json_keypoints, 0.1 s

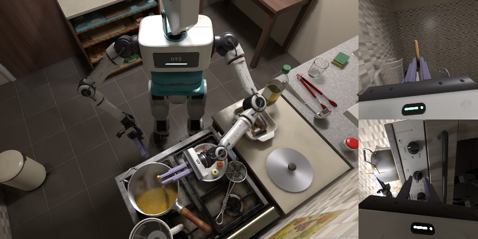R 436 -185 795, 87 49 0, -15 26 -96, 40. L 659 -55 1130, 45 -88 15, -89 -46 0, 11. Base. Camera 864 13 1978, -48 0 -88, 1 100 -1
{"right": {"points": [331.6, -244.0, 794.7, 440.3, -192.4, 823.3, 431.6, -177.0, 766.2]}, "left": {"points": [605.3, 50.1, 1111.8, 645.5, -62.5, 1130.2, 673.2, -48.4, 1130.1]}, "base": [0.0, 0.0, 0.000]}

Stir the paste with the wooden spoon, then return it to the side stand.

{"right": {"points": [331.6, -244.0, 794.5, 440.4, -192.4, 823.1, 431.6, -177.1, 765.9]}, "left": {"points": [603.4, 49.9, 1111.7, 647.7, -60.5, 1130.3, 665.9, -51.3, 1130.3]}}
